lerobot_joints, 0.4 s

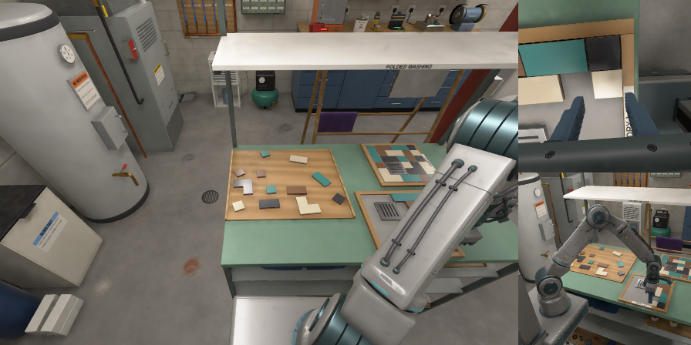R joints 40 40 -20 104 21 39 16, 352 -418 50, 0 0 -100, -100 -4 0, 48. Torso joints 545. Base. Camera 4 151 717, 69 1 -72, 2 -100 0
{"j1.pos": 39.8, "j2.pos": 40.3, "j3.pos": -20.3, "j4.pos": 104.0, "j5.pos": 20.9, "j6.pos": 39.2, "j7.pos": 15.6, "grip.pos": 43, "t1.pos": 544.6, "forward.pos": 0.0, "left.pos": 0.0, "turn_left.pos": 0.0}

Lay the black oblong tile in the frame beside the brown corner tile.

{"j1.pos": 29.6, "j2.pos": 33.9, "j3.pos": -21.4, "j4.pos": 113.8, "j5.pos": 20.3, "j6.pos": 35.9, "j7.pos": 23.3, "grip.pos": 44, "t1.pos": 544.6, "forward.pos": 0.2, "left.pos": 0.0, "turn_left.pos": 0.0}
